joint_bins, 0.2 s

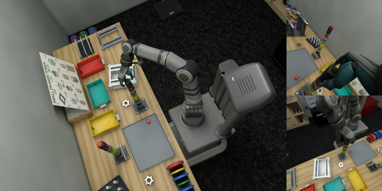R joints -67 -20 -115 83 20 84 -66, 327 -270 1160, -6 18 -98, 95 31 0, 34, tips 13 7 104, 12 71 106, 5 37 62. Torso joints 556. Base. Camera 290 330 2268, -1 -40 -92, -91 38 -16

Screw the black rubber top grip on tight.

125 130 123 128 131 129 126 109 128 128 128 128 128 128 128 128 128 128 128 128 128
